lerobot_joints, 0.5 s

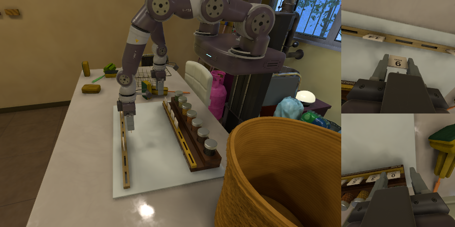R joints -11 47 31 112 -2 -10 12, 324 -139 122, 0 1 -100, 0 -100 -1, 59. L joints -10 75 2 81 -1 21 11, 504 110 88, 1 0 -100, 0 -100 0, 48. Torso joints 988. Base. Camera 512 809 582, -22 -81 -54, -97 24 3
{"right_j1.pos": -10.7, "right_j2.pos": 46.9, "right_j3.pos": 31.3, "right_j4.pos": 111.9, "right_j5.pos": -1.6, "right_j6.pos": -10.3, "right_j7.pos": 12.1, "right_grip.pos": 62, "left_j1.pos": -10.3, "left_j2.pos": 75.4, "left_j3.pos": 2.0, "left_j4.pos": 81.2, "left_j5.pos": -0.9, "left_j6.pos": 21.0, "left_j7.pos": 11.3, "left_grip.pos": 51, "t1.pos": 988.4, "forward.pos": 0.0, "left.pos": 0.0, "turn_left.pos": 0.0}

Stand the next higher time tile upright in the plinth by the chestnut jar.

{"right_j1.pos": -10.7, "right_j2.pos": 46.9, "right_j3.pos": 31.3, "right_j4.pos": 111.9, "right_j5.pos": -1.5, "right_j6.pos": -10.3, "right_j7.pos": 12.1, "right_grip.pos": 62, "left_j1.pos": -8.0, "left_j2.pos": 59.6, "left_j3.pos": 18.2, "left_j4.pos": 101.9, "left_j5.pos": -5.7, "left_j6.pos": 0.4, "left_j7.pos": 13.8, "left_grip.pos": 47, "t1.pos": 988.4, "forward.pos": -0.1, "left.pos": 0.0, "turn_left.pos": 0.0}
